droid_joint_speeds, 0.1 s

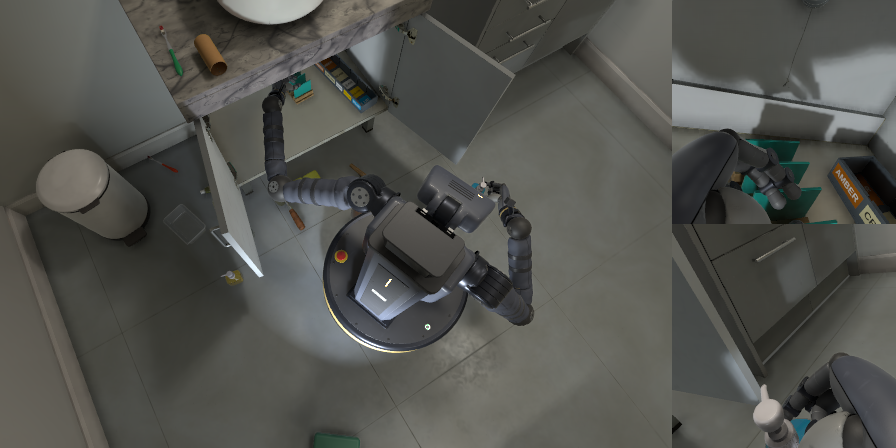R joints 17 35 -22 138 47 -66 71, 425 -43 348, -3 82 -57, 100 3 0, 10, tips 14 29 124, 15 64 126, 6 45 63, -10 43 56, -22 42 51. L joints -44 52 70 82 80 -42 44, 338 787 345, 80 -17 -57, -23 -97 -3, 16, tips 15 -32 124, 24 -62 125, 6 -63 125, -10 -40 66, -21 -39 60. Torso joints 23. Base. Camera -375 -5 1621, 26 20 -94, 64 -76 1

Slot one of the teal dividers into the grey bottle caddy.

[0.00, 0.00, 0.00, 0.00, 0.00, 0.00, 0.00, 1.00, 0.000, 0.000, 0.000, 0.000, 0.000, 0.000, 0.000, 0.000, 0.000, 0.000, 0.000, 0.000, 0.000, 0.000, 0.000, 0.08, -0.02, -0.19, 0.01, -0.08, 0.13, 0.06, 0.83, 0.000, 0.000, 0.000, 0.000, 0.000, 0.000, 0.000, 0.000, 0.000, 0.000, 0.000, 0.000, 0.000, 0.000, 0.000, 0.000, 0.000, 0.000, 0.00]
